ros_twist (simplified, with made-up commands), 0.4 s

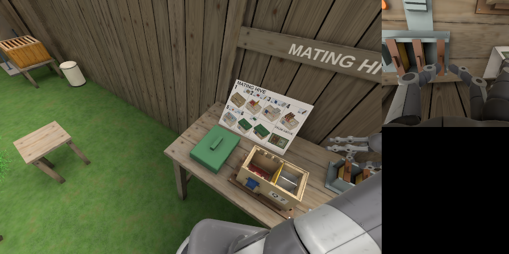R 484 -494 962, 4 9 -100, 51 85 10, 17, tips 0 -22 176, 30 125 157, 0 19 178, -30 125 157. Base. Head 9 47. Camera 19 167 1566, 67 11 -73, 16 -99 0

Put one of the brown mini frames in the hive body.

twist: {linear: {x: 0.007, y: -0.018, z: -0.024}, angular: {x: 0.01, y: 0.01, z: 0.07}}
gripper: {position: 0.018}
thumb: {thumb_x: 0.000, thumb_y: 0.000, thumb_z: 0.000}
index: {index_x: 0.000, index_y: 0.000, index_z: 0.000}
middle: {middle_x: 0.000, middle_y: 0.000, middle_z: 0.000}
ring: {ring_x: 0.000, ring_y: 0.000, ring_z: 0.000}
cmd_vel: {linear: {x: 0.000, y: 0.000}, angular: {z: 0.000}}
head: {pan: 0.00, tilt: 0.00}
